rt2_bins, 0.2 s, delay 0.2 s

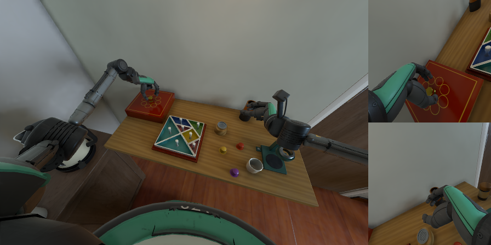R 502 -202 175, 59 57 -58, 69 -72 0, 29, tips 15 25 124, 23 69 125, 6 69 125, -10 40 66, -21 39 60. L 623 268 107, -1 -1 -100, -78 63 0, 46, tips 15 -16 124, 24 -77 125, 6 -77 125, -10 -40 66, -22 -40 59. Base. Head 8 48. Camera 95 10 543, 63 9 -77, 13 -99 -1

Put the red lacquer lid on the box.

0 128 128 128 128 128 128 176 128 128 128 128 128 128 128 128 128 128 128 128 128 128 128 130 130 127 128 127 127 133 128 128 128 128 128 128 128 128 128 128 128 128 128 128 128 128 128 128 128 128
